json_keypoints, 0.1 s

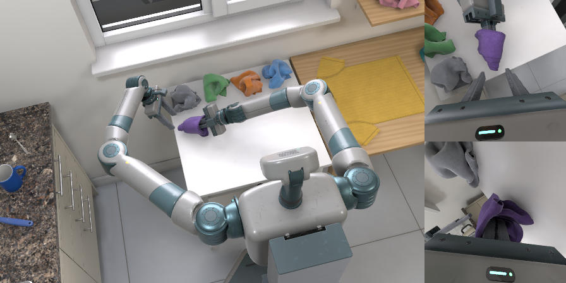R 675 247 814, 24 86 -45, -71 -16 -68, 4. L 691 302 874, -11 -37 -92, -96 28 0, 60. Base. Camera -485 254 2536, 52 -5 -85, -22 -97 -8
{"right": {"points": [645.2, 144.1, 868.1, 683.0, 248.8, 821.7, 666.0, 245.1, 805.5]}, "left": {"points": [704.5, 346.7, 984.7, 652.6, 313.3, 874.3, 729.3, 290.8, 874.0]}, "base": [0.0, 0.0, 0.000]}

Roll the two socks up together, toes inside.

{"right": {"points": [645.3, 144.0, 868.1, 683.1, 248.8, 821.8, 665.9, 245.0, 805.4]}, "left": {"points": [704.0, 346.3, 947.2, 650.0, 305.2, 840.4, 726.7, 282.7, 840.2]}}
